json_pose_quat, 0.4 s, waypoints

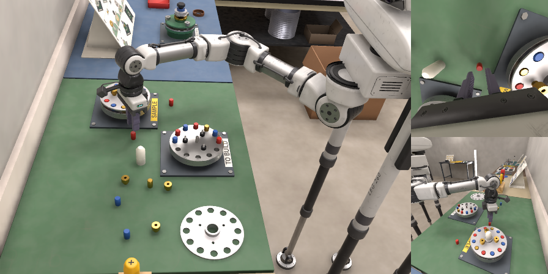R 830 -92 922, -1 0 -100, 47 -88 -1, 27. Base. Camera 743 895 1729, -11 -75 -65, -99 7 8
{"arm": {"position": [0.830, -0.092, 0.922], "rotation": [0.003, -0.970, -0.244, 0.002], "gripper": 0.027}, "base": [0.000, 0.000, 0.000]}

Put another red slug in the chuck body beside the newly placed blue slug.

{"arm": {"position": [0.831, -0.092, 0.885], "rotation": [0.002, -0.970, -0.244, 0.000]}}
